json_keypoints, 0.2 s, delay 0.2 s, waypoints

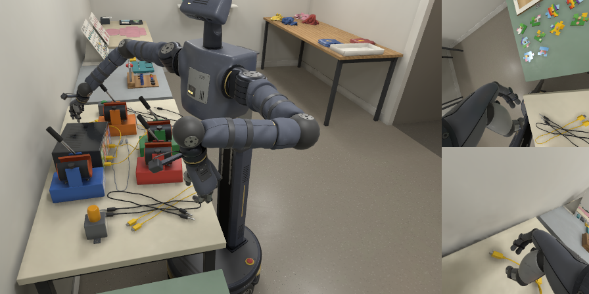R 339 -784 868, 11 0 -99, 3 -100 0, 33, tips 15 23 124, 24 71 125, 6 71 125, -10 40 66, -22 39 60. L 439 373 1134, -23 -63 -74, 13 -78 61, 28, tips 15 -25 124, 24 -69 126, 6 -68 125, -10 -40 66, -22 -39 60. Base. Camera 885 941 1711, -59 -62 -52, -74 68 4
{"right": {"points": [326.6, -784.3, 987.4, 338.7, -758.0, 868.0, 340.1, -810.8, 868.2], "thumb": [14.9, 23.0, 124.0], "index": [24.0, 70.7, 125.1], "middle": [6.4, 70.8, 125.3], "ring": [-9.9, 40.4, 66.0], "little": [-21.6, 39.2, 60.0]}, "left": {"points": [467.2, 447.8, 1223.0, 442.5, 353.9, 1148.6, 436.0, 391.2, 1119.1], "thumb": [14.8, -25.4, 124.5], "index": [24.1, -68.6, 125.9], "middle": [6.4, -68.2, 124.9], "ring": [-9.8, -40.4, 65.8], "little": [-21.6, -39.4, 59.8]}, "base": [0.0, 0.0, 0.000]}

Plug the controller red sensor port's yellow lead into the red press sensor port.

{"right": {"points": [352.7, -785.3, 952.3, 361.6, -754.0, 832.9, 369.0, -813.9, 833.0], "thumb": [14.9, 18.8, 124.0], "index": [23.9, 74.8, 125.1], "middle": [6.4, 74.1, 125.3], "little": [-21.4, 39.3, 60.1]}, "left": {"points": [467.8, 447.9, 1222.6, 443.2, 353.6, 1148.6, 436.6, 391.3, 1118.7], "thumb": [14.8, -25.5, 124.5], "index": [24.1, -69.0, 126.0], "ring": [-9.7, -40.5, 65.7], "little": [-21.4, -39.4, 60.2]}, "base": [0.7, 0.0, 0.001]}
